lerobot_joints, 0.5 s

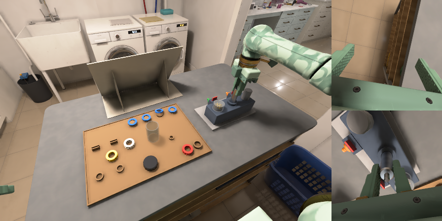R joints 81 69 -67 76 121 -117 152, 498 -531 146, -1 -1 -100, -95 31 0, 23. L joints 28 67 -26 121 80 -92 67, 475 363 80, 42 0 -91, 0 -100 0, 110. Torso joints 287. Base. Head -25 44. Camera 161 -35 526, 65 -30 -70, -42 -91 0
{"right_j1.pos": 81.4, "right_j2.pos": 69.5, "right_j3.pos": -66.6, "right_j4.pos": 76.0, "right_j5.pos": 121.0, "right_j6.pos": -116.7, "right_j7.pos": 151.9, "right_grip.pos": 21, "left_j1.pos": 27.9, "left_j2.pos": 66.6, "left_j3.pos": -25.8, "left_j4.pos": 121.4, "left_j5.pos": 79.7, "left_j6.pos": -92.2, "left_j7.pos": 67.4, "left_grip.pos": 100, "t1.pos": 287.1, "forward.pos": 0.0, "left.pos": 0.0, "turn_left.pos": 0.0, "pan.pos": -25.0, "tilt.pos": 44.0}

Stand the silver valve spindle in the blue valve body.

{"right_j1.pos": 78.8, "right_j2.pos": 69.1, "right_j3.pos": -63.0, "right_j4.pos": 76.1, "right_j5.pos": 120.2, "right_j6.pos": -117.7, "right_j7.pos": 123.3, "right_grip.pos": 34, "left_j1.pos": 27.9, "left_j2.pos": 66.5, "left_j3.pos": -25.8, "left_j4.pos": 121.4, "left_j5.pos": 79.7, "left_j6.pos": -92.3, "left_j7.pos": 67.3, "left_grip.pos": 100, "t1.pos": 287.1, "forward.pos": 0.0, "left.pos": 0.1, "turn_left.pos": 0.0, "pan.pos": -25.0, "tilt.pos": 44.0}
